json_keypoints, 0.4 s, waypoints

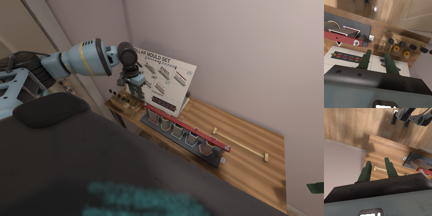R 338 -331 196, 0 0 -100, -41 91 0, 38. L 436 356 145, -2 0 -100, 6 100 0, 39. Base. Head 28 51. Camera 123 36 552, 56 30 -77, 47 -88 0
{"right": {"points": [338.2, -330.0, 315.7, 349.8, -356.9, 195.8, 325.9, -304.2, 195.7]}, "left": {"points": [438.7, 356.0, 264.8, 437.6, 385.2, 144.7, 434.0, 326.1, 145.0]}, "base": [0.0, 0.0, 0.000], "head": [0.489, 0.886]}

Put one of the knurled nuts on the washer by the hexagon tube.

{"right": {"points": [338.2, -329.9, 315.8, 349.8, -356.7, 195.9, 325.8, -304.1, 195.7]}, "left": {"points": [448.5, 446.9, 183.7, 448.1, 476.6, 63.8, 447.2, 417.4, 63.7]}, "base": [0.0, -0.1, 0.000], "head": [0.487, 0.886]}
